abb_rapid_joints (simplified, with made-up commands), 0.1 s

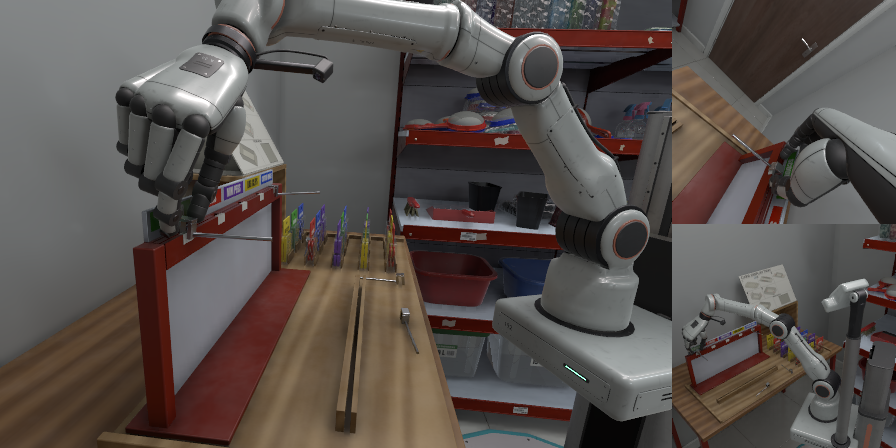R joints 3 35 53 6 81 -103, 794 57 257, 21 -14 -97, 41 91 -4, 18, tips 22 41 177, 21 97 178, 9 63 101, -14 58 89, -30 55 82. Torso joints 432. Base. Camera 747 511 356, -28 -93 -24, -96 28 4
MoveAbsJ [3.3,35.0,53.1,6.3,81.4,-103.0], v10, fine, tool0;
g_MoveTo 17.7;
Set_thumb [21.5,41.0,176.7];
Set_index [20.6,97.0,178.0];
Set_middle [8.8,62.9,100.8];
Set_ring [-14.1,57.8,89.4];
Set_little [-30.2,54.5,81.8];
Set_torso [431.6];
Set_base [0.0,0.0,0.0];

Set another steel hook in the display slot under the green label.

MoveAbsJ [3.4,35.1,52.4,6.2,82.0,-103.1], v30, fine, tool0;
g_MoveTo 16.2;
Set_thumb [21.9,40.5,176.7];
Set_index [21.2,94.0,178.0];
Set_middle [8.8,62.7,103.9];
Set_ring [-14.1,57.8,92.4];
Set_little [-30.2,54.6,83.4];
